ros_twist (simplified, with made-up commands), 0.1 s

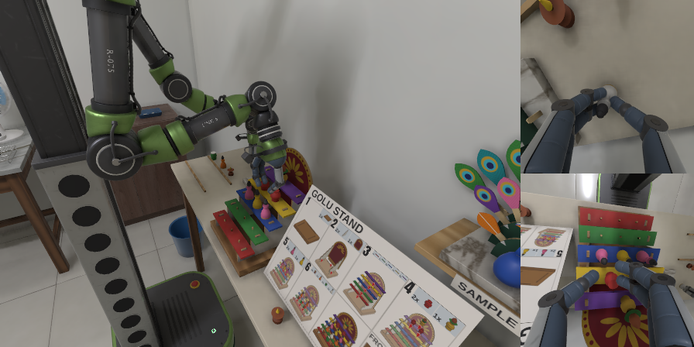R 334 -265 246, -3 16 -99, -16 97 17, 23, tips 0 -20 146, 12 19 146, -12 20 147. L 551 231 39, -8 -14 -99, 50 85 -16, 4, tips 0 12 146, 12 -9 148, -12 -10 147. Base. Camera 7 -824 666, 41 75 -51, 87 -48 -1

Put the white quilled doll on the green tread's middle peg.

right_twist: {linear: {x: 0.000, y: 0.000, z: 0.000}, angular: {x: 0.00, y: 0.00, z: 0.00}}
right_gripper: {position: 0.023}
right_thumb: {thumb_x: 0.000, thumb_y: 0.000, thumb_z: 0.000}
right_index: {index_x: 0.000, index_y: 0.000, index_z: 0.000}
right_middle: {middle_x: 0.000, middle_y: 0.000, middle_z: 0.000}
left_twist: {linear: {x: -0.001, y: -0.004, z: 0.030}, angular: {x: 0.00, y: 0.00, z: 0.00}}
left_gripper: {position: 0.000}
left_thumb: {thumb_x: 0.000, thumb_y: 0.000, thumb_z: 0.000}
left_index: {index_x: 0.000, index_y: 0.000, index_z: 0.000}
left_middle: {middle_x: 0.000, middle_y: 0.000, middle_z: 0.000}
cmd_vel: {linear: {x: 0.000, y: 0.000}, angular: {z: 0.00}}
